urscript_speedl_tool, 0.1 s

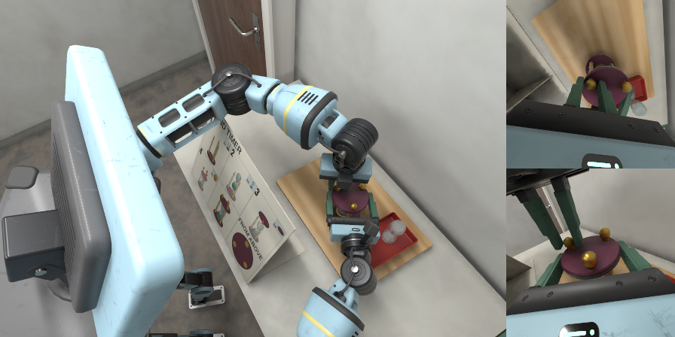R 183 753 329, 8 14 99, 100 1 -8, 95. L 152 722 347, -1 100 0, 99 1 -17, 26. Base. Camera 886, -9 86 50, 100 10 0

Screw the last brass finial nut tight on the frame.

speedl(in_tool([0.000, 0.000, 0.000, 0.00, 0.00, 0.00]), a=5) # right
rq_move(60) # right
speedl(in_tool([0.000, 0.000, 0.000, 0.01, 0.00, -2.11]), a=5) # left
rq_move(194) # left
set_base([0.000, 0.000, 0.00])
